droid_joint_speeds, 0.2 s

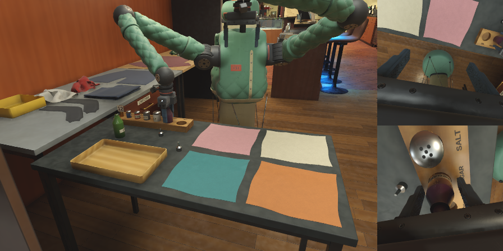R joints -29 126 13 125 -73 57 -30, 603 -416 56, 0 0 -100, -96 29 0, 64. L joints 116 20 -84 94 115 -102 61, 678 -79 403, 0 0 -100, -29 -96 0, 110. Torso joints 455. Base. Camera 1753 -198 525, -91 -9 -41, -8 100 -5

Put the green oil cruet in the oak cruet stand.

[0.13, -0.01, 0.02, 0.00, 0.10, 0.12, -0.05, 0.42, 0.00, 0.00, 0.00, 0.00, 0.00, 0.00, 0.00, 0.00, 0.000, 0.000, 0.000, 0.00]
